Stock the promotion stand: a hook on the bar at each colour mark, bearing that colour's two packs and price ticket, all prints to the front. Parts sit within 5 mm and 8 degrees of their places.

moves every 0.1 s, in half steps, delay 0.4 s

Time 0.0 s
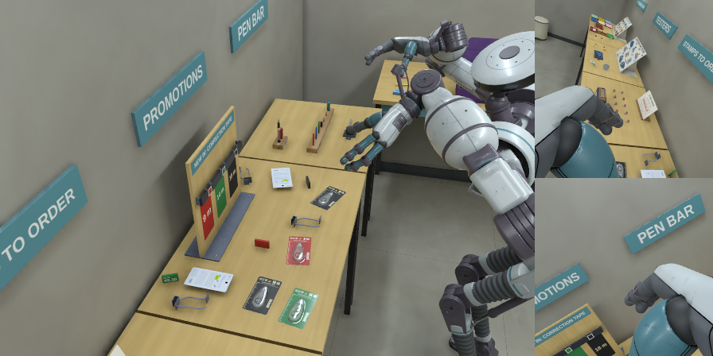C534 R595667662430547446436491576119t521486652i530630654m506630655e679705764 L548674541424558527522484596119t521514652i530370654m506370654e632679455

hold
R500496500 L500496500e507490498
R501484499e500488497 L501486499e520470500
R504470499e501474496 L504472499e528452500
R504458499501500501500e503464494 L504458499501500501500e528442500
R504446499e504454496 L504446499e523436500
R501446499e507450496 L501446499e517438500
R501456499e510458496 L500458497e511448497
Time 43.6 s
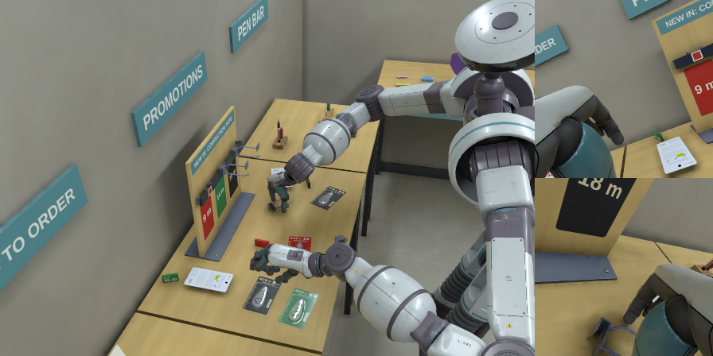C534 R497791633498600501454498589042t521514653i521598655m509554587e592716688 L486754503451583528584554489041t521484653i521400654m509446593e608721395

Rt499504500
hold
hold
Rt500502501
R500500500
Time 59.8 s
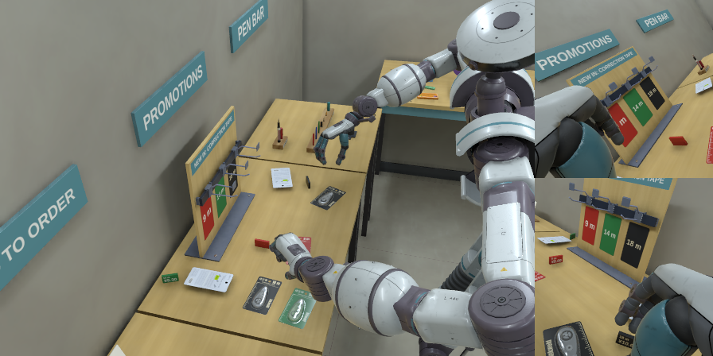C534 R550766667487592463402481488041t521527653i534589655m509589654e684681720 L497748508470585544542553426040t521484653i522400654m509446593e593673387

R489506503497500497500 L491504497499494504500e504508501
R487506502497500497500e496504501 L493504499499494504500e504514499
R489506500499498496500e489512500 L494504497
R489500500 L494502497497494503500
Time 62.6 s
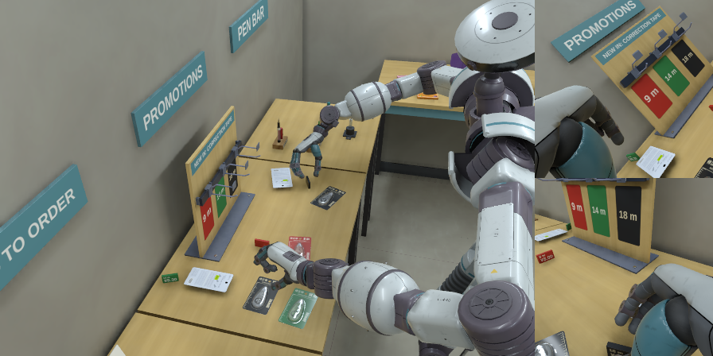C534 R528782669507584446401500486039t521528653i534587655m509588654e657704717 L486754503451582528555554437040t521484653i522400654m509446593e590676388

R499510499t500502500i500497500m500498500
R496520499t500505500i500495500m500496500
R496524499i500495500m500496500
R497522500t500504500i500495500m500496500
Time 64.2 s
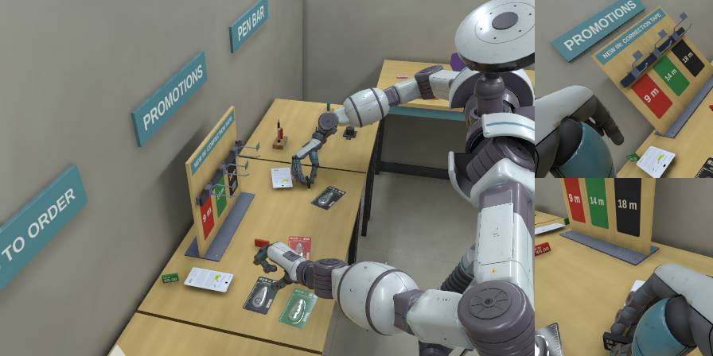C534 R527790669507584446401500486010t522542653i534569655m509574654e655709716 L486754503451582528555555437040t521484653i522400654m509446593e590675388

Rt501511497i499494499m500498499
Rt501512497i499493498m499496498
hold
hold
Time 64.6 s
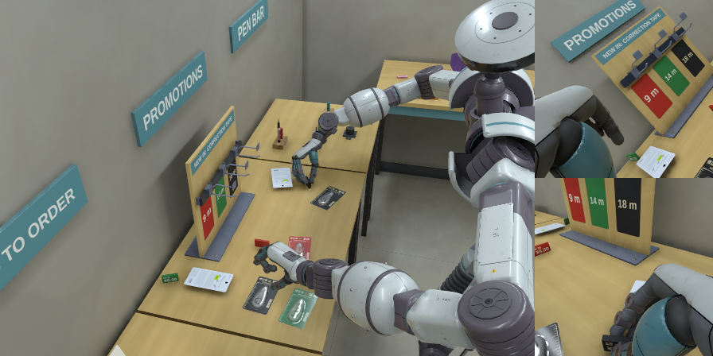C534 R527790669507584446401500486006t521542654i534567655m509571654e655709716 L486754503451582528555555437040t521484653i522400654m509446593e590675388

hold
R501500499
hold
hold
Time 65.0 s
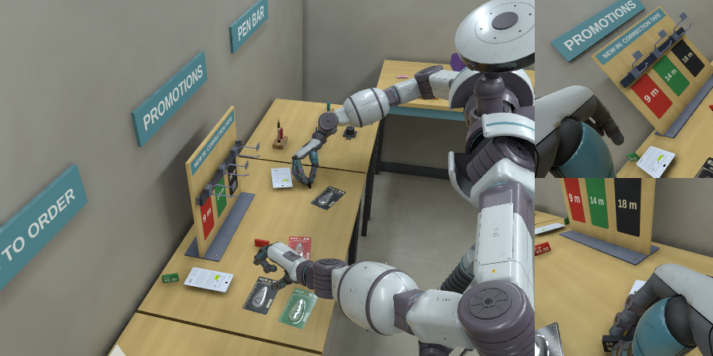C534 R527790669507584446401500486004t521544653i534566655m509571654e655709716 L486754503451582528555555437040t521484653i522400654m509446593e590676388

hold
R499474499500502500500t501510497
R494446497t501509498i498495498m500497499e504470510
R486420492500504500500t501508498e503460511
R481410485500508500500t501507498m500498499e500462511
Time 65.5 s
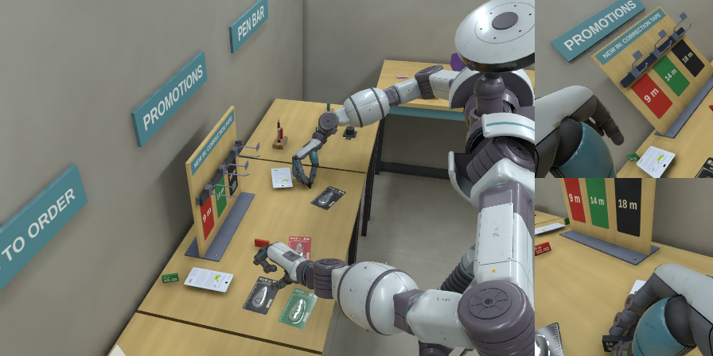C534 R527790669507584446401500486004t521544653i534566655m509571654e655709716 L486754503451582528555555437040t521484653i522400654m509446593e590676388

R470400476500510500500i499496498e494464509
R463396470500512500500
R453392465500512500500i499496499
R451400461500512500500t501506498
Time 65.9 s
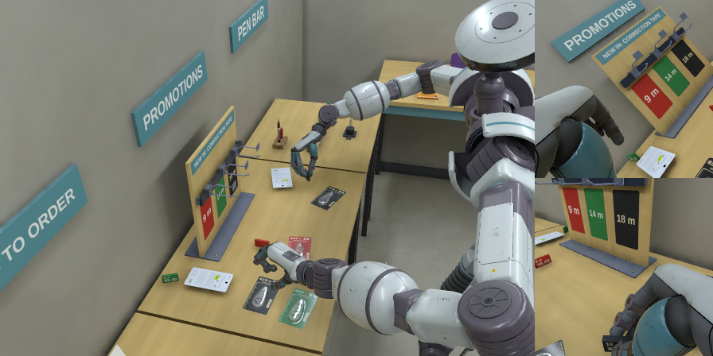C534 R525778668506584446401500489004t521544653i534566655m509572654e656704717 L486754503451582528555555437040t521484653i522400654m509446593e590675388

R447400460500512500500
R444400457500514503500
R443404453500514503500e448480497
R441408454500514500500
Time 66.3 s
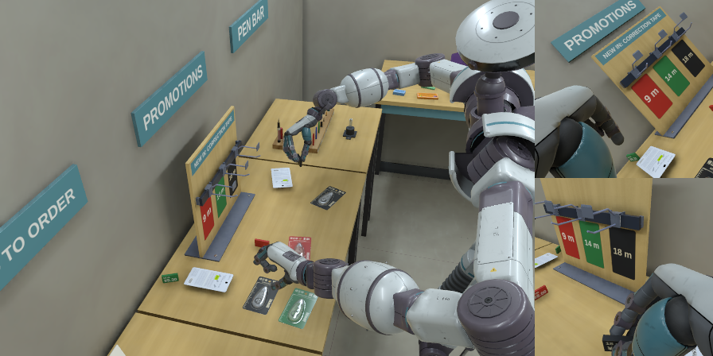C534 R517756661502584446400500497005t521544653i534567655m509572654e653697719 L486754503451582528555554437040t521484653i522400654m509446593e590675389

R438410452500514500500t502506499
R435414449501516501500
R433418446501518501500
R431428445501518501500
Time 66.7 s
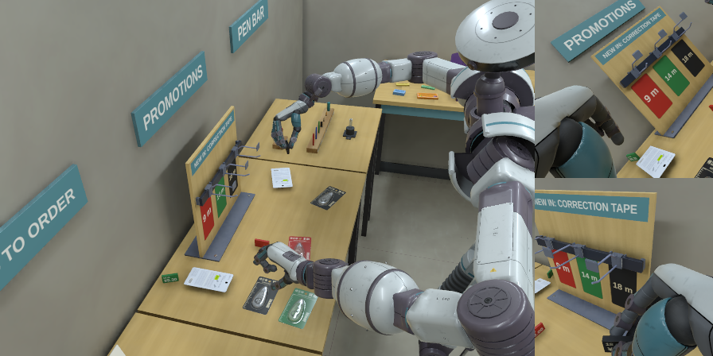C534 R505735652495584446400499507005t521544653i534566655m509572654e644693718 L486754503451582528555554437040t521484653i522400654m509446593e590675389

R435452449501518501500e423488476
R444478454501516501500e436492477
R463502470500512503500
R481514485 L499498501
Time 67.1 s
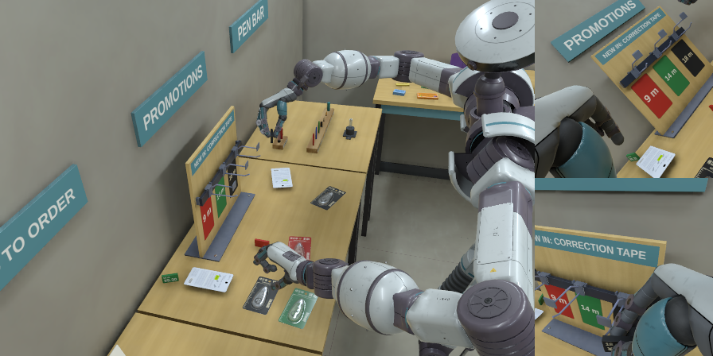C534 R491717641489584447402499519005t521544654i534566655m509572654e628691715 L486754503451582528555554437040t521484653i522400654m509446593e590675389

R496516496500502500500
R500506500
hold
hold
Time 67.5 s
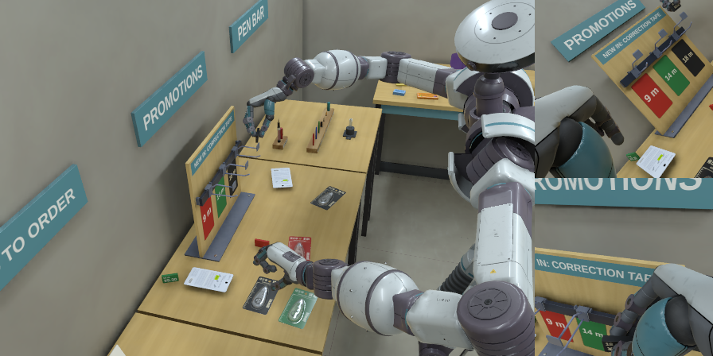C534 R480713633483584449404498529005t521544654i534566655m509572654e615689710 L486754503451582528555555437040t521484653i522400654m509446593e590675388

R501502499499506499500
R500502500499510499500
R501502501497512497500
R501502501497514497500
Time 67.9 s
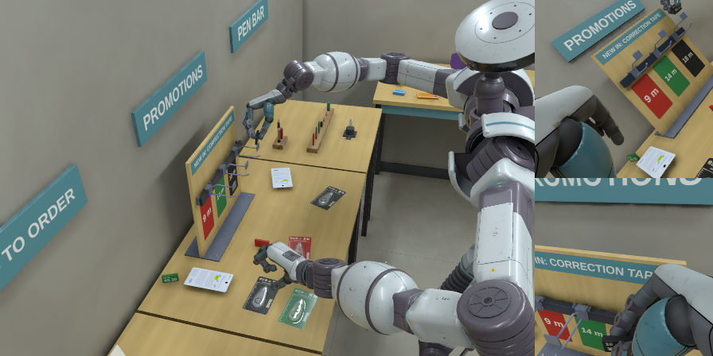C534 R480715633483584449404498529005t521544654i534566655m509572654e614690710 L486754503451582528555555437040t521484653i522400654m509446593e590675389

R503502500497514497500
R501502499499512496500
R503504500499512496500
R501504501499510499500
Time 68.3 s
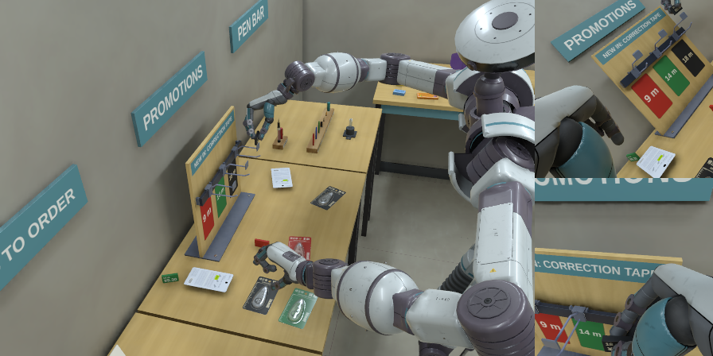C534 R480715633481584449407501536005t521544654i534566655m509572654e614691710 L486754503451582528555555437040t521484653i522400654m509446593e590675389

R501506501499506499500
R500504500
R500504500501502499500
R500502500
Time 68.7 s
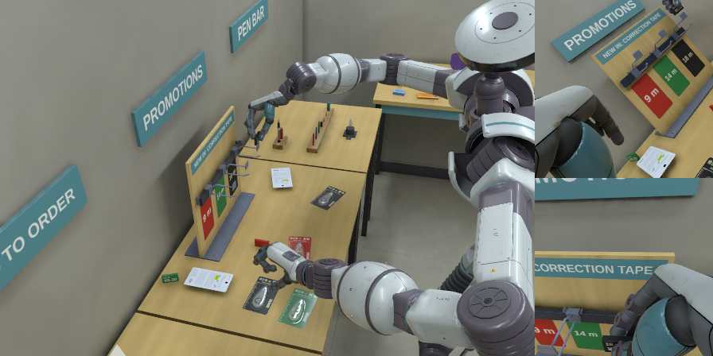C534 R481716633478583449410503544005t521544654i534566655m509572654e613691710 L486754503451582528555555437040t521484653i522400654m509446593e590675389

R501500499500500500500
hold
R500500500
R499502501497500500500
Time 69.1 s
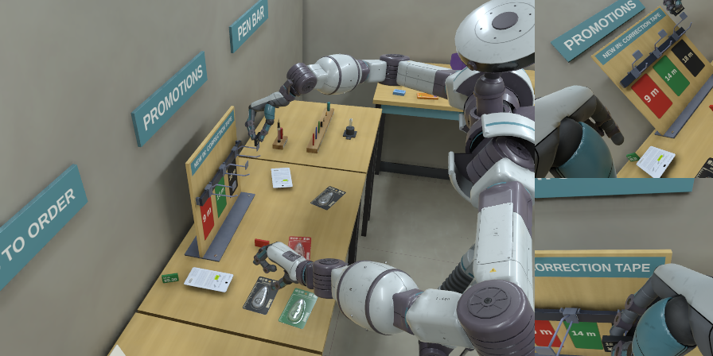C534 R481717633477584450412504546005t521544654i534566655m509572654e613691710 L486754503451582528555555437040t521484653i522400654m509446593e590675389

R499506501496498499500
R499510501
R500512500499500499500t501507498m500499500
R500516500
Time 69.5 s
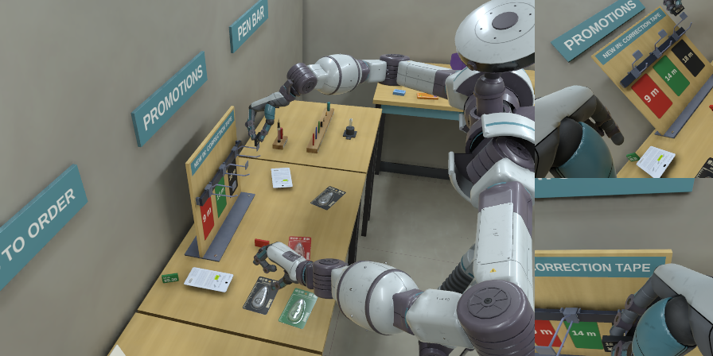C534 R481716633477583450411504546005t521544654i534566655m509572654e613691710 L486754503451582528555555437040t521484653i522400654m509446593e590675389

R500518500
R500516500
R500512500
R500508500
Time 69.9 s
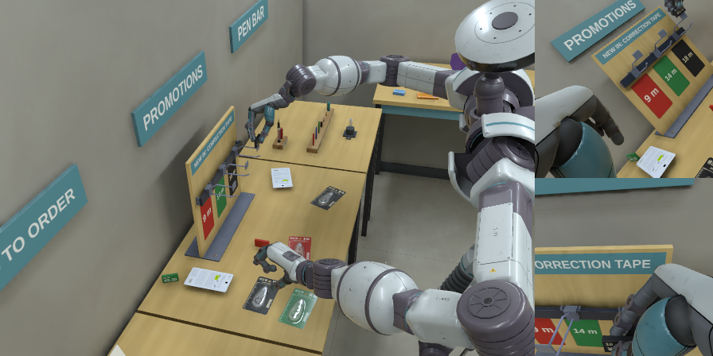C534 R481719633479582448411506546005t521544653i534566655m509572654e614692709 L486754503451582528555555437040t521484653i522400654m509446593e590675389

hold
hold
Rt501504499i500497499
Rt501503499
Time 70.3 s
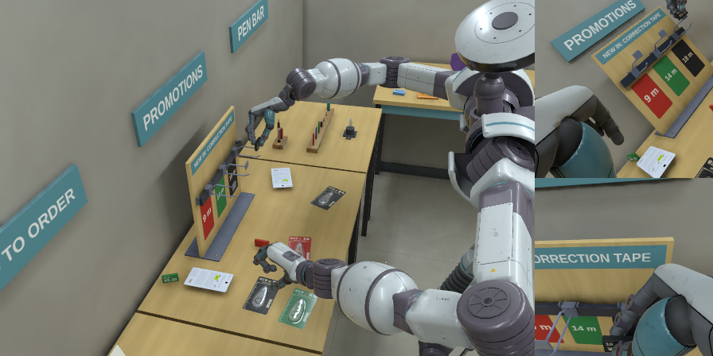C534 R481722633479583448411506546005t521544653i534566655m509572654e614694709 L486754503451582528555555437040t521484653i522400654m509446593e590675389

Rt500501500i500499500m500499500
Rt500501500i499500500m500501500
Rt500499500i499501500
Rm500502500
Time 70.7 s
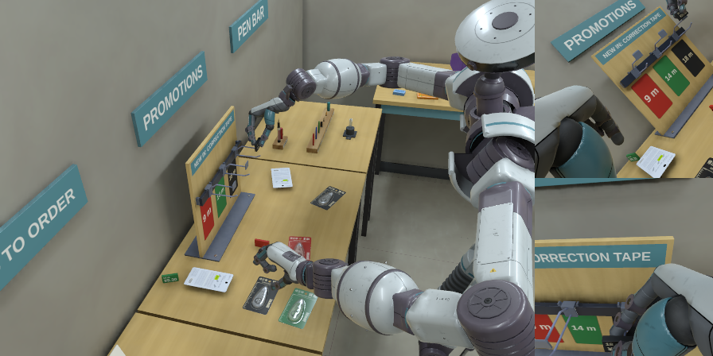C534 R481722633478583448411506546005t521544653i534566655m509572654e614694709 L486754503451582528555555437040t521484653i522400654m509446593e590675389

Rt500499500i500502500
Rt500497500i500504500m500503500
Rt500495500i500508500m500506500
Rt501496500i500509500m500504500
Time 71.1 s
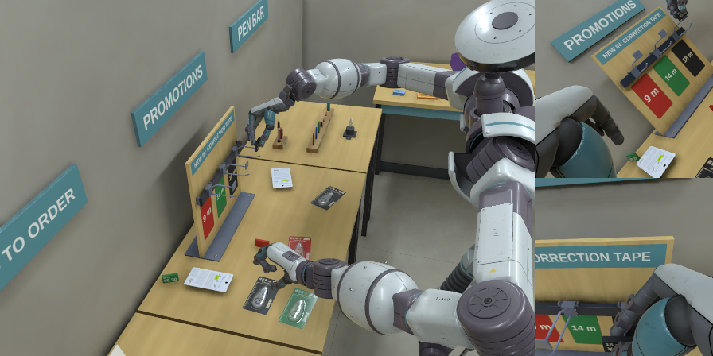C534 R481722633478582448411506546008t521542654i534567656m509573654e614694709 L486754503451582528555555437040t521484653i522400654m509446593e590675389

Rt501499499i500506499
Rt501501500m500499500
hold
hold
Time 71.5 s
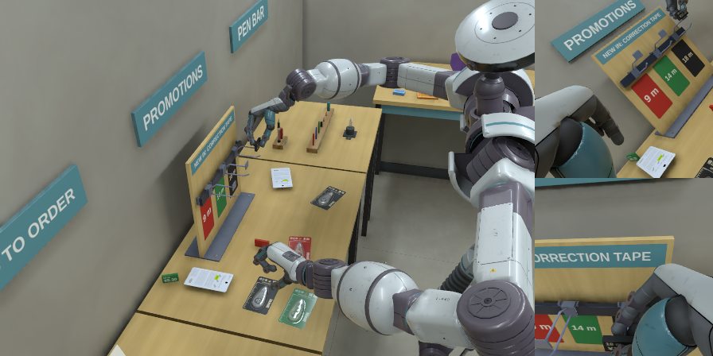C534 R481722633479582448411506546017t521539654i533573655m509578654e614694709 L486754503451582528555555437040t521484653i522400654m509446593e590675389

hold
R501478501t500498500i500501500m500501500e500484503 L500498506499498499500t500501500i500499500
R507456501501500501500t500495500i500505500m500505500e500474506 L499496516494494497500t500504500i500496500
R526440505507500504500t500492500i500508500m500508500e516470512 L498496537489488495500t500507500i500493500e449478521
R550450515511502505500t500490500i500510500m500510500e539474521 L497504555483484492500e417472537
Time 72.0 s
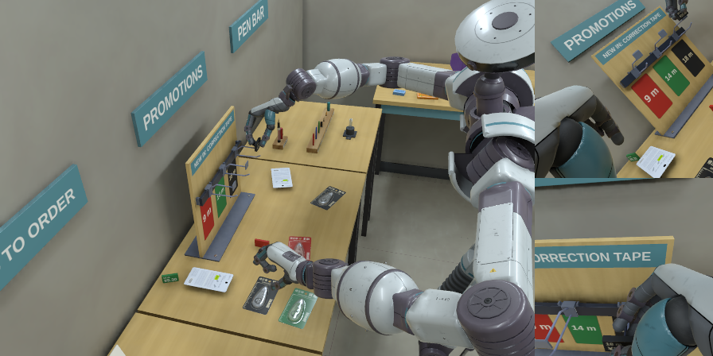C534 R481722633479582448411506546018t521539654i534577654m509578654e614694709 L486754503451582528555555437040t521484653i522400654m509446593e590675389

R576470534517502511500t500489500i500511500m500510500e574478533 L494506584479480490500e379470562
R593504554523502514500t500489500i500511500m500511500e604488539 L493510602473476491500e352476587
R597536563524504515500t500489500i500511500m500511500e618498536 L495516615473476491500e341492610
R590548568524504515500t500491500e622498529 L494516619473476491500e347512627
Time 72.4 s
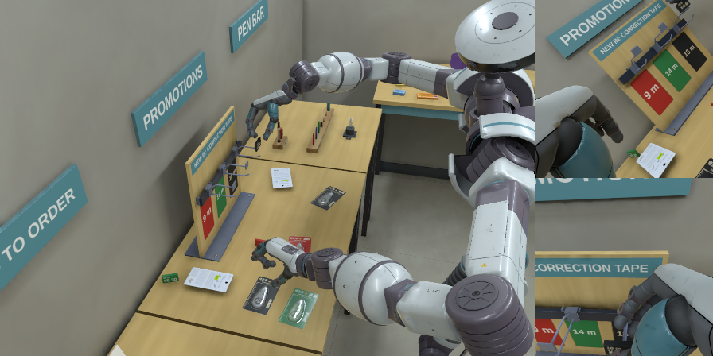C534 R484713634477584450411503546031t521533654i534584654m509584654e615690711 L486753508452585521561550438048t521489654i521395655m509446593e585673390

R586562566523502514500i500504500e622498521 L492520620473476491500e358540641
R583568566523502514500e622494515 L492526620474474489500e374568648
R579574565521502512500 L492532618476476491500e395586652
R575572564521502512500 L491534613477476492500e408572659
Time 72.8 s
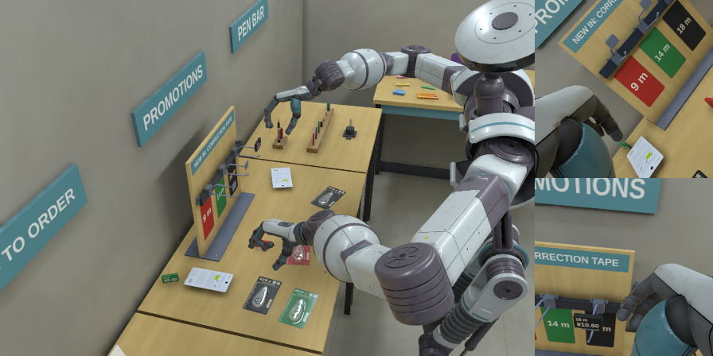C534 R503715645466588466413485548058t521519654i534598654m509598655e635687718 L484756528456590499573535442051t521491654i522393654m509446593e557669407

R572570564521502512500 L489538609477476492500e420546670
R572578564521502512500 L489546609474478492500e432536677
R568576562523502514500 L489554601476478493500e452536668
R565578560523504514500 L492566586479480493500e470544652
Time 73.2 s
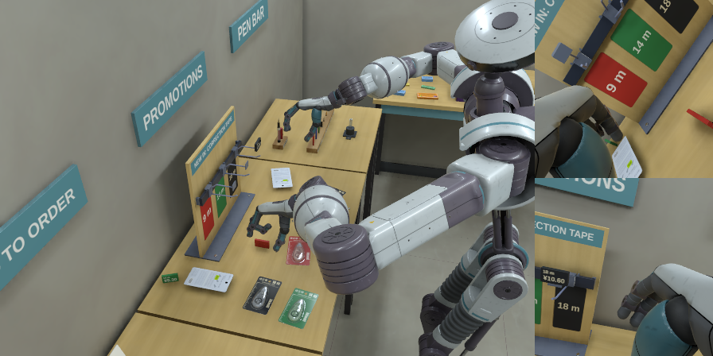C534 R519730660457588481417469546064t521516654i534600654m509600655e660686721 L483762552466591476585519451051t521491654i522393654m509446593e531681437

R552562547520504511500 L494562561486486495500e486540609
R536542532514502508500 L496548533493492499500e497530564
R519520515 L495528511
R509510503
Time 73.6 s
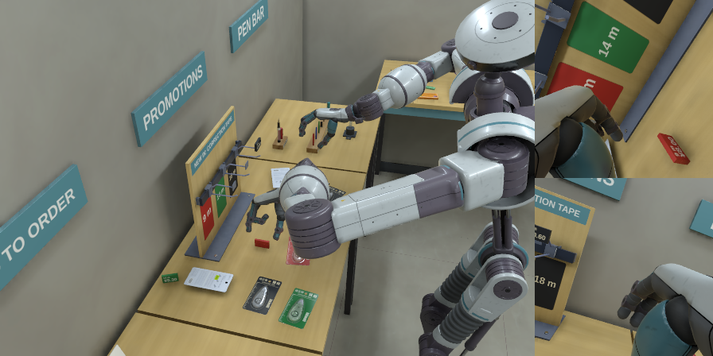C534 R534745674448585496421454541064t521516654i534600654m509600655e679682720 L482773573478587456593505464051t521491654i522393654m509446593e517690472

R500502500 L499504499500500500500
R499500501
hold
hold
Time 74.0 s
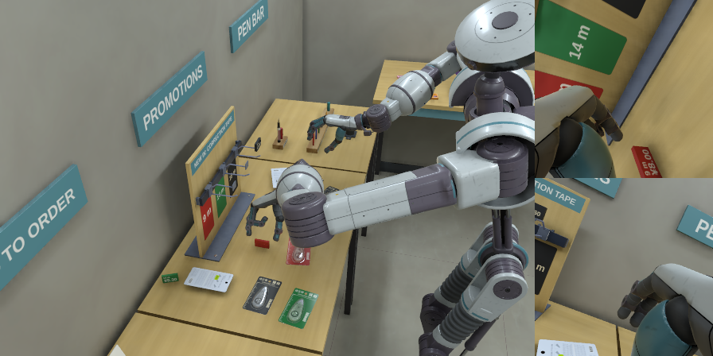C534 R540753680444582504424446538064t521516654i534600654m509600655e685680720 L481781579482585450595502469051t521491654i522393654m509446593e515696488

R500498500501500501500 L501498499
L503498497
hold
hold
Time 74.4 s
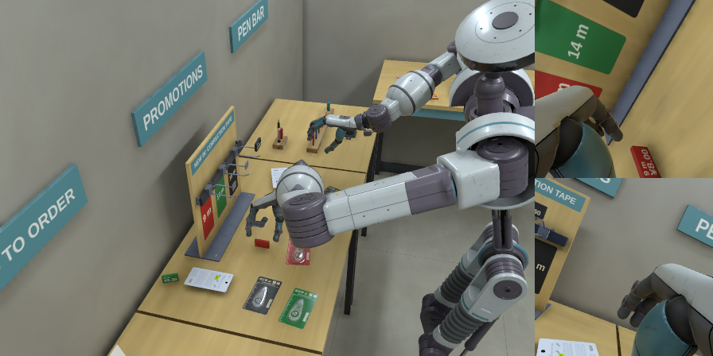C534 R540753681444583504424447538064t521516654i534600654m509600655e685680719 L481781579483585450595501469051t521491654i522393654m509446593e515697488

R500502500
hold
L500502500t500498500i500503500
L499514501t500495500i500506500
L496526501
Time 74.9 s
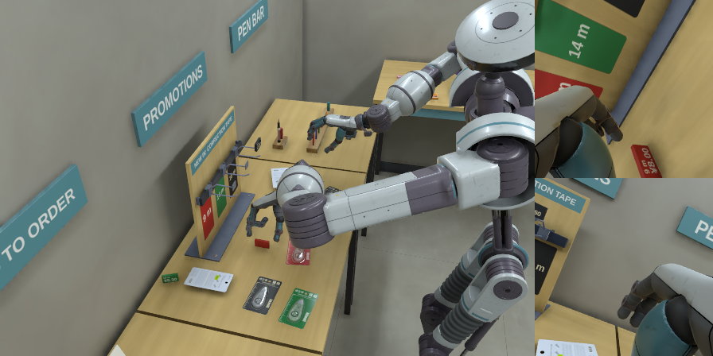C534 R540753680443582505425446538064t521516654i534600654m509600655e685680719 L482781579482585450595502469051t521491654i522393654m509446593e515697488

L494534500t500496500i500505500
L494532500t500496500i500505500
L497524500i500505500
L500514500t500497500i500505500
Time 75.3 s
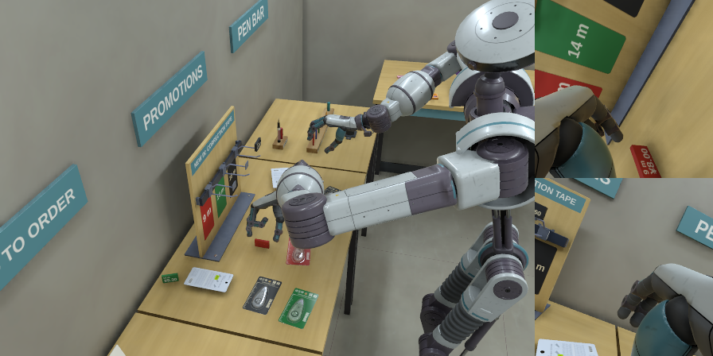C534 R540753680443582505425446538064t521516654i534600654m509600655e685680719 L481782579482585450595502469047t521489654i522396654m509446593e515697488

Lt500496500i500505500
R500500500 Lt500496500i500505500
Lt500496500i500505500
L500502500t500496500i500505500
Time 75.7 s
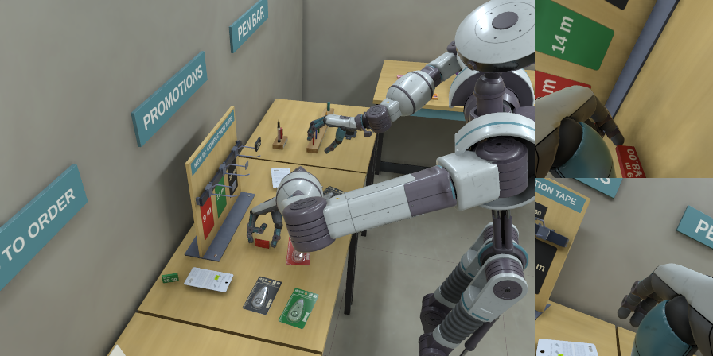C534 R540753680443582505425446538064t521516654i534600654m509600655e685680720 L480789579483585450595501469039t521484653i522403655m509446593e516701489

Lt500496500i500505500
Lt500497500i500502500m500500499
Lt501494499i501506499m500500496
Lt501493499
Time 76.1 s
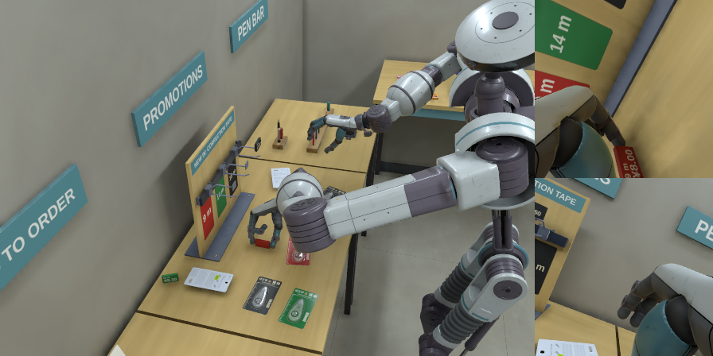C534 R540753680443582505425446538064t521516654i534600654m509600655e685680720 L481789579482585450595502469032t521480654i522409655m509446593e516701489

L500500500t501491499i501508499m500500496
Lm500500496e497494503
Lm500500496
Lt501492499i501508499m500500496
L500494500
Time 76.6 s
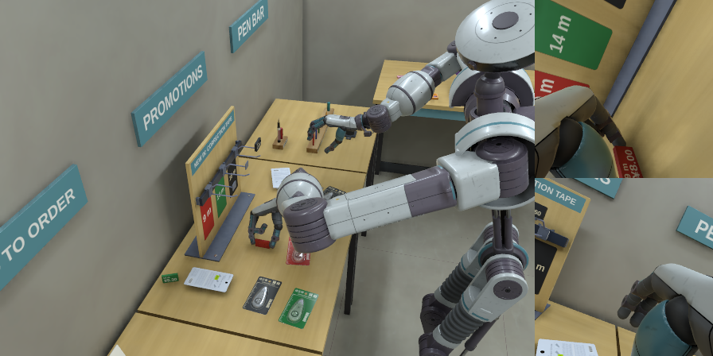C534 R540753680443582505425446538064t521516654i534600654m509600655e685680720 L481789579482585450595502469030t521478653i522410655m509446590e516702489

L501470499500502500500m500500496
L503442497501508499500
L508416494500518492500m500500497e494442461
L518404490497528483500m500499498e493426449
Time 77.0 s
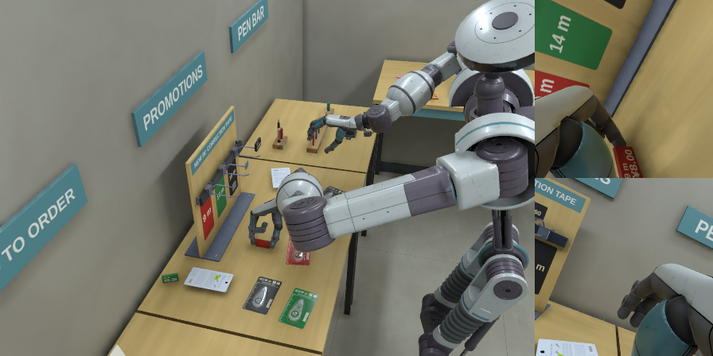C534 R540753680443582505425446538064t521516654i534600654m509600655e685680720 L481789579482585450595502469029t521478653i522410655m509446585e516701490

L527390487495538479500e498418439
L534388482493546476500e504418429
L536384480493552476500e511416425
L538384478494556477500e517420422
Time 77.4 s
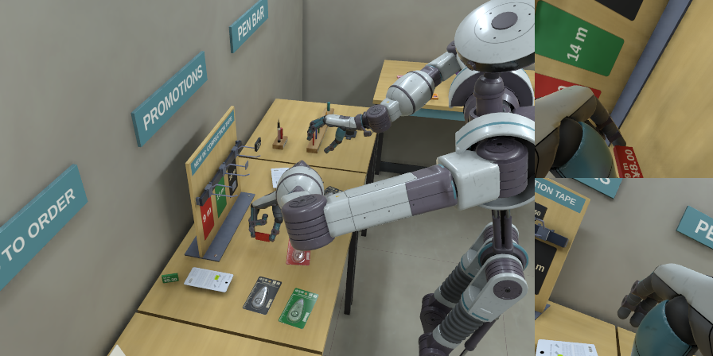C534 R540753681443582505425446538064t521516654i534600654m509600655e685680720 L482779578481585451593500463029t521478653i522410655m509446581e515694485

L534386477495558479500e524428418
L524386478498560482500e530434417
L507386481503562486500e535442420
L494398483505560489500e535458426
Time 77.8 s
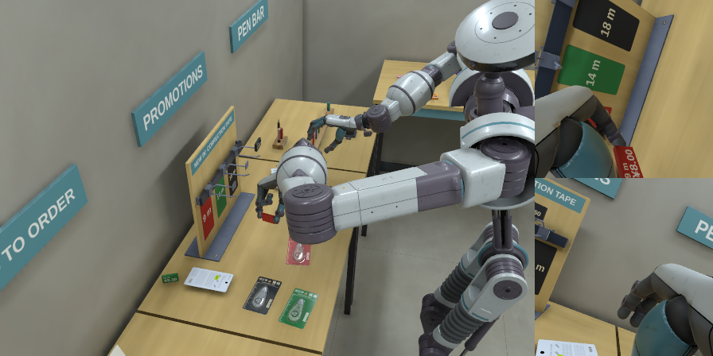C534 R540753681443582505425446538064t521516654i534600654m509600655e685680719 L488755575478586453575485436030t521478653i522410655m509445580e516677471

L474406489510556493500e533470434
L456416494514550497500
L435426498517544497500
L419438503520540497500
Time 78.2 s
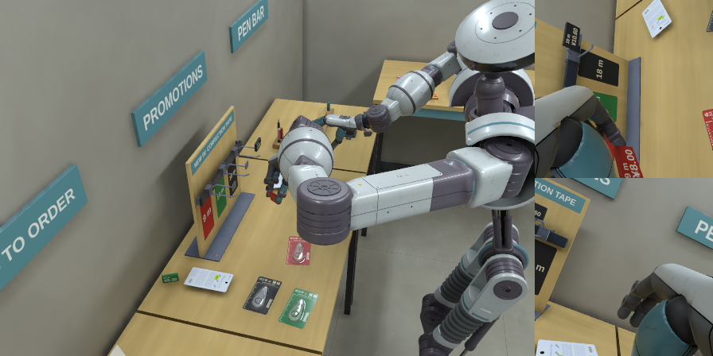C534 R540753680443582505425446538064t521516654i534600654m509600655e685680719 L493732571468587463538476411030t521478653i522410655m509445580e522663454

L412460507523538502500
L414484509523536511500e503532491
L425512506523530517500e504540490
L442530505520524519500e507544487
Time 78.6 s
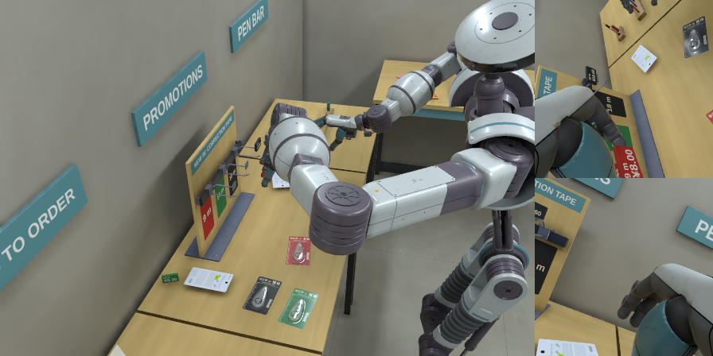C534 R540753680443582505425446538064t521516654i534600654m509600655e685680720 L485713570460590484502484401030t521478653i522410655m509445580e527659442

L466538503514516514500
L484532502
hold
L500506503500500503500
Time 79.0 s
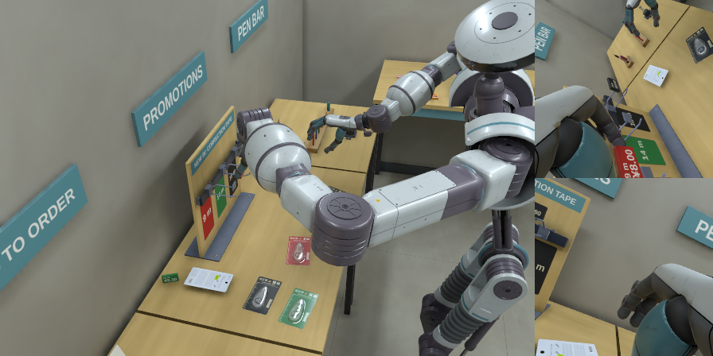C534 R540753681443582505425446538064t521516654i534600654m509600655e685680720 L467708573453588509477498403030t521478653i522410655m509445580e528665440

L501500501
hold
hold
hold
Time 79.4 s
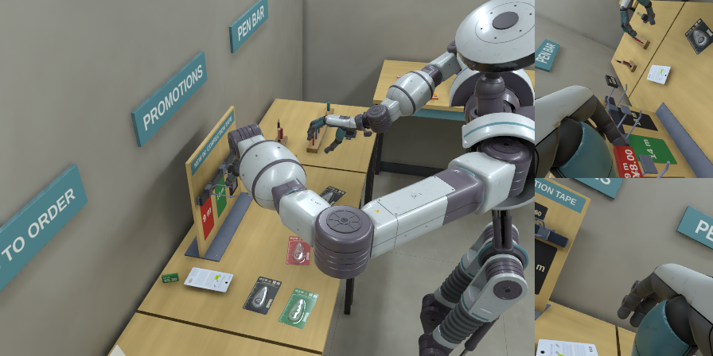C534 R540753680443582505425446538064t521516654i534600654m509600655e685680719 L462714574449584518470502405030t521478653i522410655m509445580e529671439

L497504500497496497500
L496506499494494497500
L497508500494496497500
L497508500
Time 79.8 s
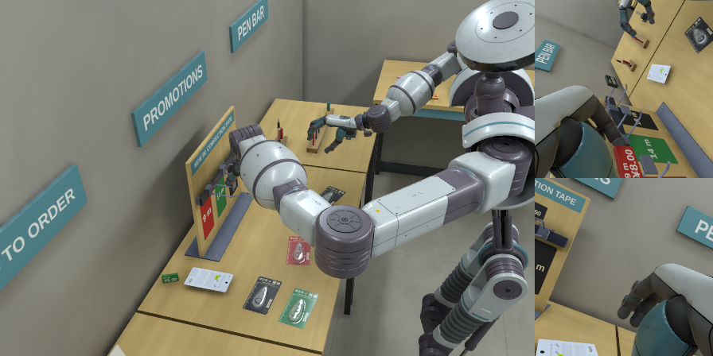C534 R540753680443582505425446538064t521516654i534600654m509600655e685680720 L462714574448584518470502405030t521478653i522410655m509445580e529671439

hold
hold
hold
hold
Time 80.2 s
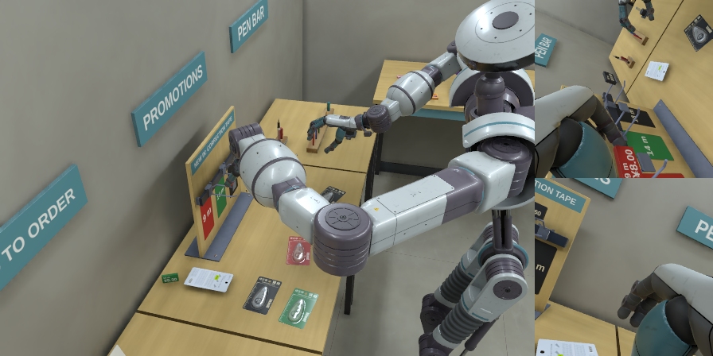C534 R540753681443582505425446538064t521516654i534600654m509600655e685680719 L462715574449585514473500404030t521478653i522410655m509445580e528670440

L503500506500498500500
L503500508499496501500
L502500510
L502500507499498501500
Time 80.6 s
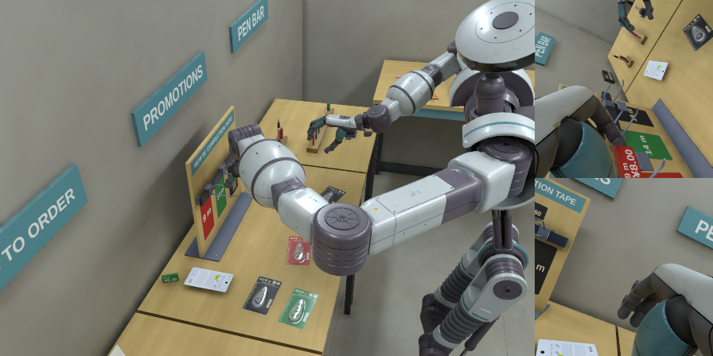C534 R540753680443582505425446538064t521516654i534600654m509600655e685680719 L461716573449585514473500404030t521478653i522410655m509445580e528670440

hold
L501500501
hold
hold
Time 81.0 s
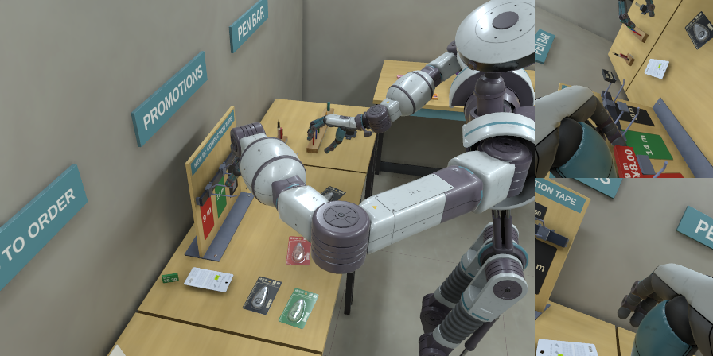C534 R540753681443582505425446538064t521516654i534600654m509600655e685680719 L462716575449585513474499403030t521478653i522410655m509445580e528670441

L501500496503504500500
L503500491506508500500
L503504491506508503500
L500508494
L501516499
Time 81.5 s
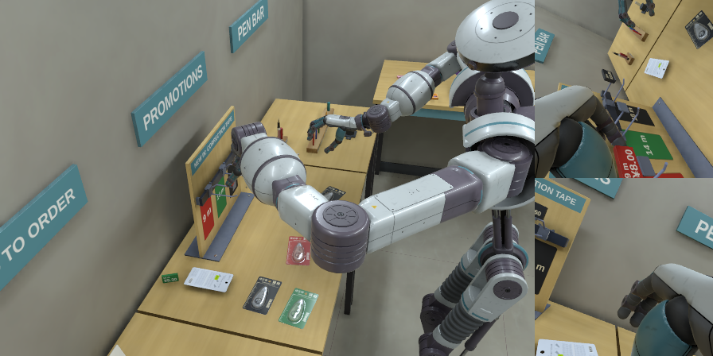C534 R540753680443582505425446538064t521516654i534600654m509600655e685680719 L462716575448585512475499403030t521478653i522410655m509445580e527670442

L501518501
L500518503
L499514501e500500500
Le500498500
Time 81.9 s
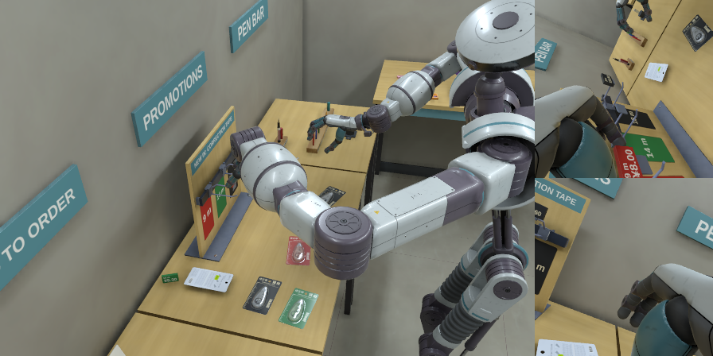C534 R540753680443582505425446538064t521516654i534600654m509600655e685680720 L462717574448584517470501404030t521478653i522410655m509445580e529672439

hold
hold
hold
Lt501494499i501506499m500499499
